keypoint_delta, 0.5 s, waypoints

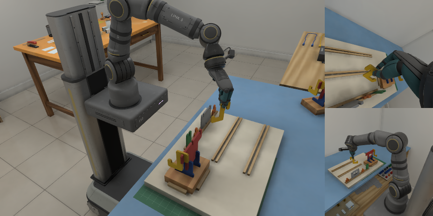R 172 416 618, -1 100 -1, 23 0 -97, 0, tips 12 34 105, 13 46 106, 6 37 54. Base. Camera 586, -3 56 83, 100 5 0

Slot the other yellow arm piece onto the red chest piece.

R447475451510501496486500498t501509497i502492497m500500500 B500500500
